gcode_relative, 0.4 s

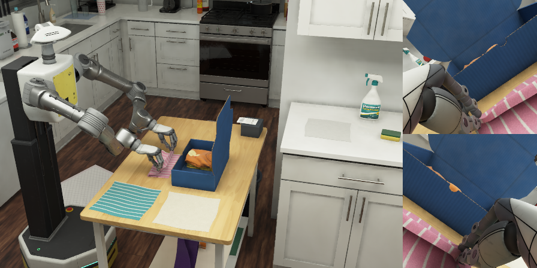R 639 -106 46, 34 -1 -94, 94 -3 34, 0, tips 17 42 136, 25 54 136, 6 49 135, -11 52 132. L 647 99 47, 34 -1 -94, -94 3 -34, 0, tips 17 -42 135, 25 -54 135, 6 -52 136, -11 -52 132. Base. Camera 1264 -2031 1245, -19 87 -45, 98 21 0

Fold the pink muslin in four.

T1 G91 G1 X-9.2 Y0.7 Z10.7 A0.0 B1.5 C0.0 S0.0
T2 G91 G1 X-9.5 Y0.8 Z10.6 A-0.1 B1.5 C0.0 S0.0
